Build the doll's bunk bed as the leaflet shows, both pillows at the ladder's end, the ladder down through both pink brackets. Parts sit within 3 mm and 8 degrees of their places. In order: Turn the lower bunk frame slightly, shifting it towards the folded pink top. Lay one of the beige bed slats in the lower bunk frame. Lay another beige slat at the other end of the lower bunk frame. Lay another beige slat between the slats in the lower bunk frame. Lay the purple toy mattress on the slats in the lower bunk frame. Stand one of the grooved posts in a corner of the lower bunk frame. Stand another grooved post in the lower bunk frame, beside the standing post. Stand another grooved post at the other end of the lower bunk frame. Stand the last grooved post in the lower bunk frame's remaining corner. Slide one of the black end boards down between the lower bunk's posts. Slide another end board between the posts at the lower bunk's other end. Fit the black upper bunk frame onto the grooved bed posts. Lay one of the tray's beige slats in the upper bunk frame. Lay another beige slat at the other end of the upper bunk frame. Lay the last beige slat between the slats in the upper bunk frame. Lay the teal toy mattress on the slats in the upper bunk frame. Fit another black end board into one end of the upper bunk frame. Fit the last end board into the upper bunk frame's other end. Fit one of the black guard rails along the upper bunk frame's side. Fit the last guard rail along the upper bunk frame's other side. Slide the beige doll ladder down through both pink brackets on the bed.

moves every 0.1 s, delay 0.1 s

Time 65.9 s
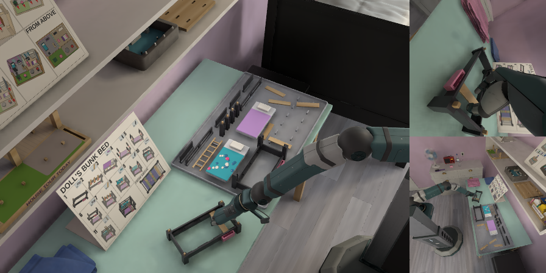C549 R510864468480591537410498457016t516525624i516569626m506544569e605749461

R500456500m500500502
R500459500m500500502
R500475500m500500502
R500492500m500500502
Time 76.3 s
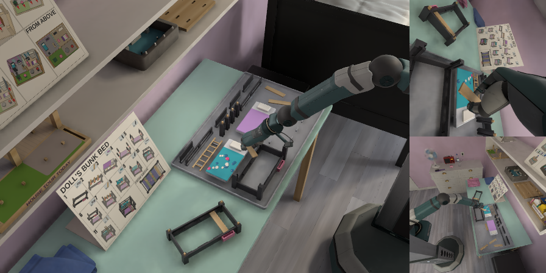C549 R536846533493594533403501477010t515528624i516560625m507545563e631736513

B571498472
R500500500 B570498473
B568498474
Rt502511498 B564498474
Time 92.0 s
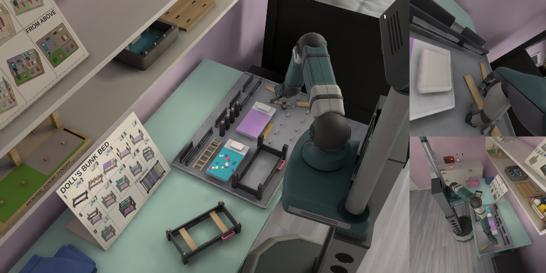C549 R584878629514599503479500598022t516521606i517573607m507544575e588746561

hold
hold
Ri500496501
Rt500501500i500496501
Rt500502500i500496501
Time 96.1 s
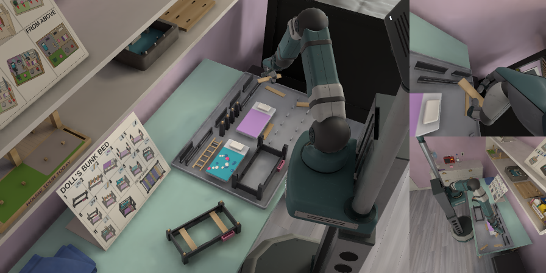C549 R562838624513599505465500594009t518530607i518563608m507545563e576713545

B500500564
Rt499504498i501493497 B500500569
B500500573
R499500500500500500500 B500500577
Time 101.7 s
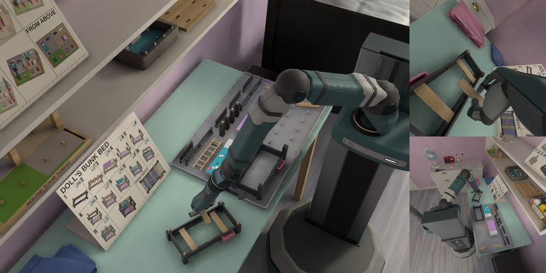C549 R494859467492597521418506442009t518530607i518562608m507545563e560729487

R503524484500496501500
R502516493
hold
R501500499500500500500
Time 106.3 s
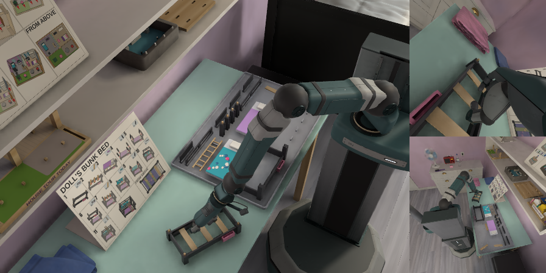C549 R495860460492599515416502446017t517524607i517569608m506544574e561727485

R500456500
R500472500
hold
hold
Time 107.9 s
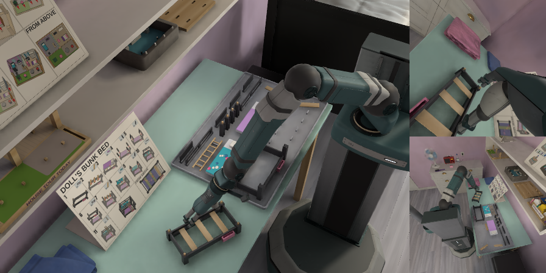C549 R496846460493599515416502446096t515488623i521604625m504606626e565718487

hold
R513492506t500504501i500498501m500498500
R527485511m500497500
R533482513m500497500
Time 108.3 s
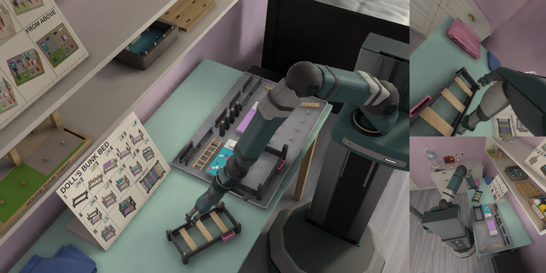C549 R501843462492599515416502446096t515490624i521603625m504604625e568713488

R531484512
R519491507
hold
hold
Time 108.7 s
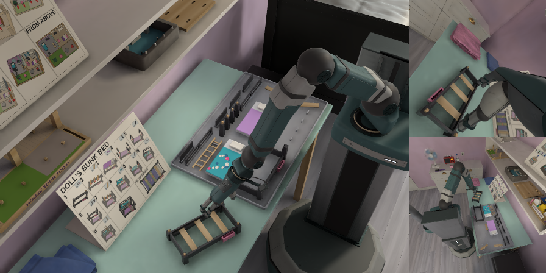C549 R510838465492599515416502446096t515491624i521602625m504603625e573706489

hold
hold
B503500494
B508500484
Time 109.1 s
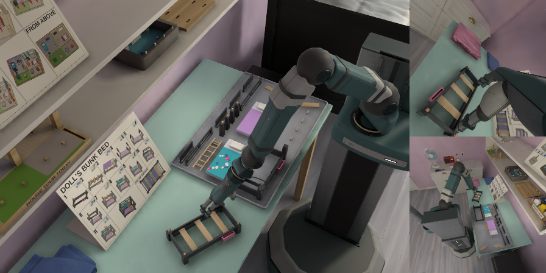C549 R509838466493599515416502446096t515492624i521602625m504603625e572706489

B514500471
R499501500 B519499458
B524499447
R500500501 B529498440
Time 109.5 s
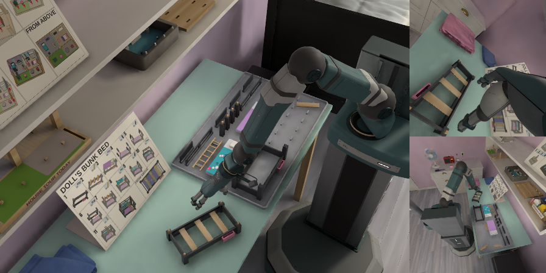C549 R499838476494599516410502456096t515492624i521602625m504603625e564706492

B532498433
R499500500 B535498428
R499500501 B536497425
B537497422
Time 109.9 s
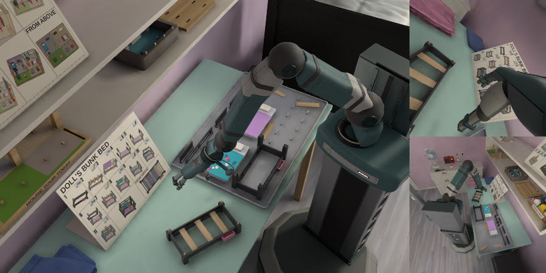C549 R483838496498598517403502477096t515492624i521602625m504603625e550706498

B537497423
B536497426
B534498430
B531498437
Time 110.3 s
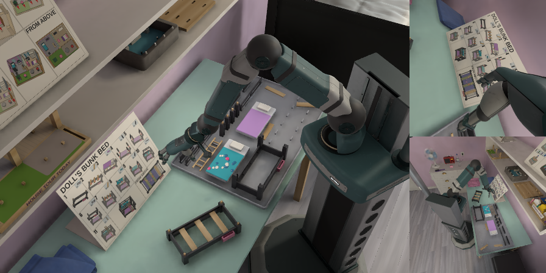C549 R471838521502598517400502499096t515492624i521602625m504603625e537706507

B527498444
B523499453
B517499465
R501499499 B512499475
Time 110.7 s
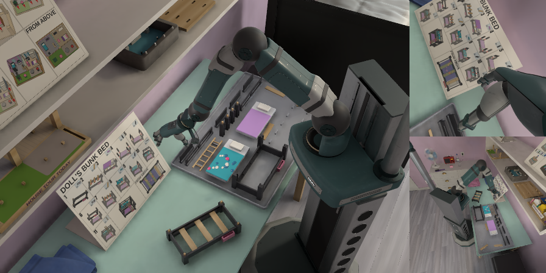C549 R466838538505598517401502514096t515492624i521602625m504603625e529706515

R501499499 B506499487
R500500499 B499500498
B492500504
B484499508
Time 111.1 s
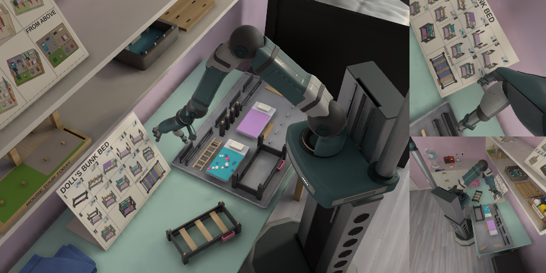C549 R466839540505599516401502515096t515492624i521602625m504603625e529706516

B476499512
B469499514
B462499516
B456499521
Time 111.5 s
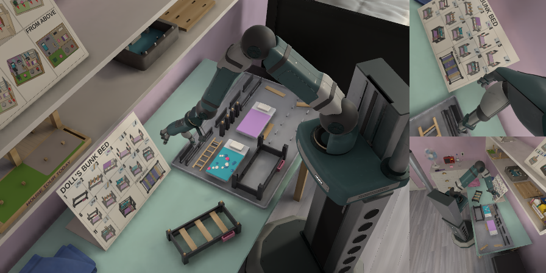C549 R476839537504599517401502510096t515492624i521602625m504603625e541706516

R501499500 B450499525
B444498529
B439498531
B435498532
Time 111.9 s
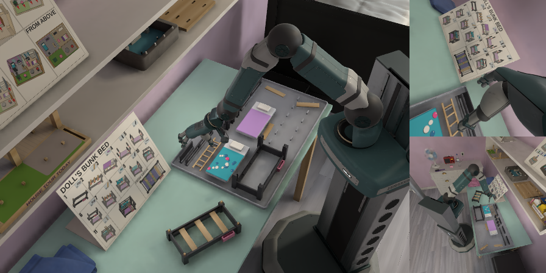C549 R496838533503599517400502502096t515492624i521602625m504603625e561706518

R500500500 B432498534
R500500499 B430498537
B429497538
B429497538
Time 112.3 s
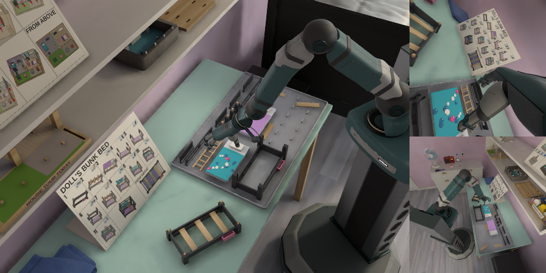C549 R521838531501599517400502490096t515492624i521602625m504603625e588706523

B429497536
B430498535
B432498535
B435498534
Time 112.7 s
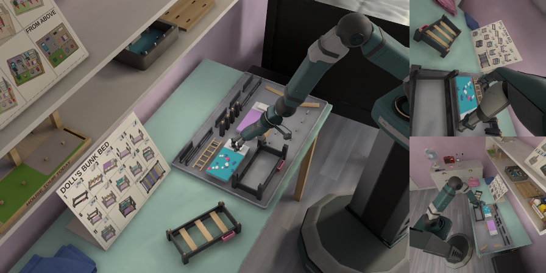C549 R546838532499599517402502480096t515492624i521602625m504603625e613706532

B439498533
B443498530
B449498526
B455499522
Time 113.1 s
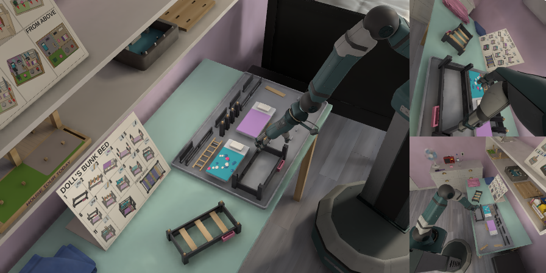C549 R567838534497599517405502470096t515492624i521602625m504603625e633706540

B461499519
R499501500 B468499516
R500500501 B476499512
B483499507
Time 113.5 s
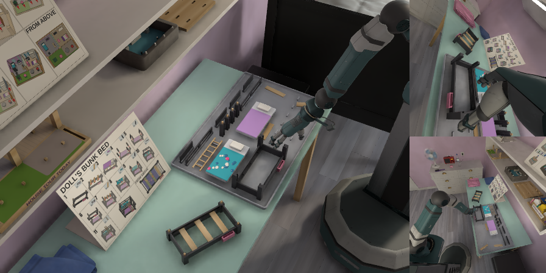C549 R578838537496599517406502466096t515492624i521602625m504603625e645706546

B491500504
hold
hold
hold
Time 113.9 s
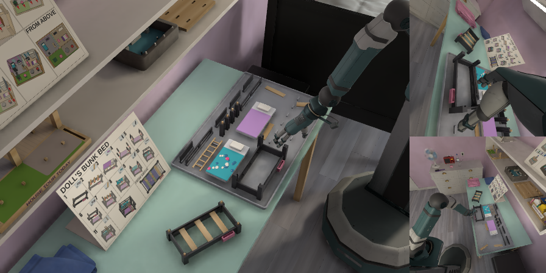C549 R580838538496599517406502465096t515492624i521602625m504603625e646706548

hold
hold
hold
hold
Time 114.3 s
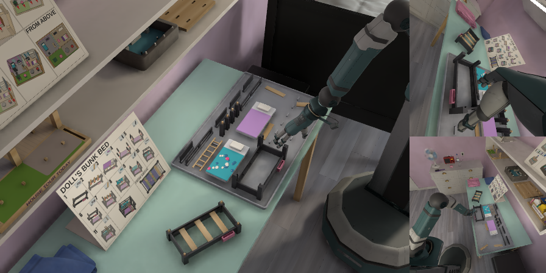C549 R580838538496599517406502465096t515492624i521602625m504603625e646706548

hold
R500500500
hold
R497502511499504500500t500507501i500495500m500495500
R493506529497511500500
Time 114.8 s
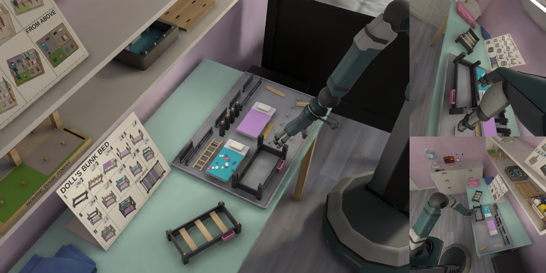C549 R580838538496599517406502465096t515492624i521602625m504603625e646706548

R490509543495515500500i500496500m500495500
R488510548495517500500t499500500i500501500m500499500
R488510549495517500500t500504500i500498500m500499500
R488511550495517500500t500501500m500498500
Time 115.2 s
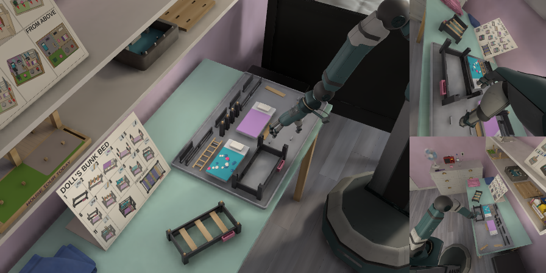C549 R576842555500599510401501488085t515497625i521598626m504598625e642711558

R488511551495517501500t500502500i500498500m500499500
R488510552495517501500t500498500i500501500
R489510552495517501500t500503500i500498500m500499500
R489511552496516502500t500508501i500495501m500498500
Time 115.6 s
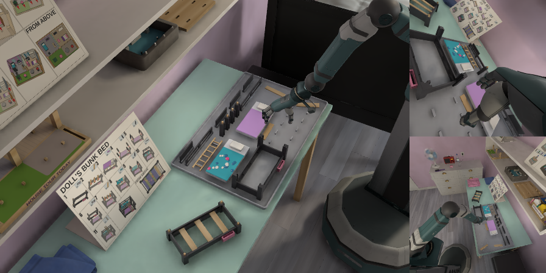C549 R571847576501600502401500514082t515499625i521596626m504597625e640717570

R489511552496516502500t500511501i500493501m500497500
R489511552495516502500t500496500i500502500m500499500
R489511552495516502500t500493499i500504499
R490511551496515502500m500501500
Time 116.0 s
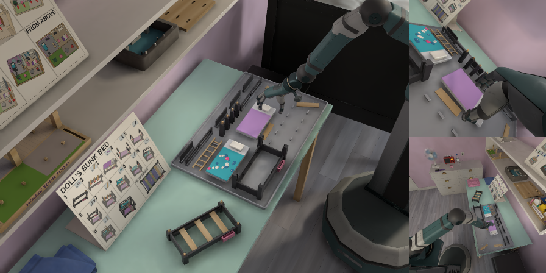C549 R566852598498600495407500537074t515504626i521592626m504594625e638725581

R492515542497512502500
R495523527498507502500
R498522513499503501500
R500511505
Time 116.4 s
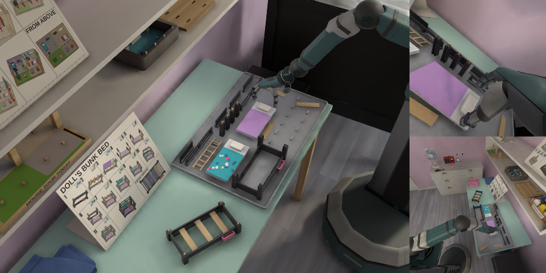C549 R563860612495599490414501551081t515499625i521595625m504595625e637735588

hold
hold
R500500500500500500500
R500504500
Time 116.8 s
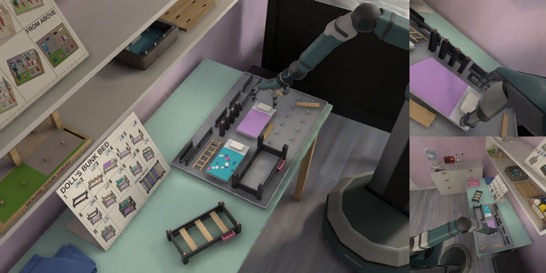C549 R563861613495599491414500551081t515499625i521595625m504595625e637736588

R500511500
R500515500
R500515500
R500510500
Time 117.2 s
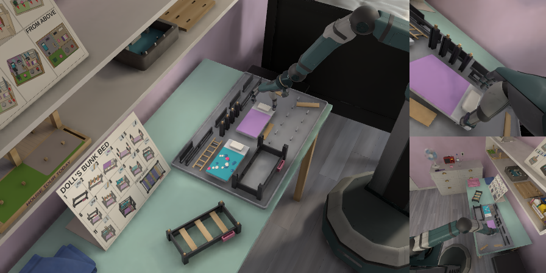C549 R563866613495599490414501551081t515499625i521595625m504595625e636741588

hold
R501503499500500500500
hold
Rt500504500i500495500m500495500
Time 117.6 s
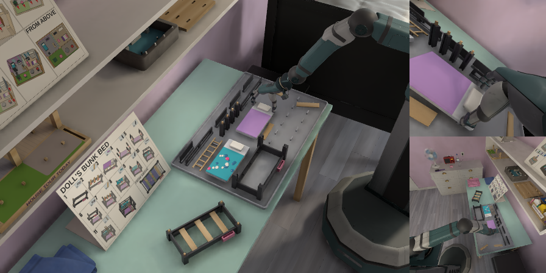C549 R562867613494599491414499551081t515499625i521595625m504595625e636741588

hold
Rt500504500i500495500
Rt500504500i500495500m500494501
Rt500504500i500495500
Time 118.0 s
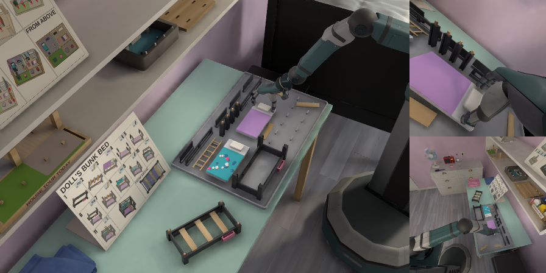C549 R562868614494599491414499551074t515503625i521590625m505593625e636741588

Rt500504500i500495500m500499501
Rt500504500i500495500
Rt500504500i500495500
Ri500495500
